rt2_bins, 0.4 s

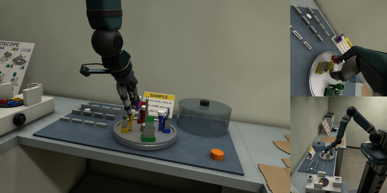R 443 -308 100, -9 -23 -97, 93 -36 0, 20, tips 14 22 125, 15 71 126, 6 44 70. Base. Camera -186 -270 313, 96 -12 -26, -10 -99 7

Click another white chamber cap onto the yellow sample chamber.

0 128 128 133 129 132 130 211 128 132 128 128 125 127 128 128 129 128 128 128
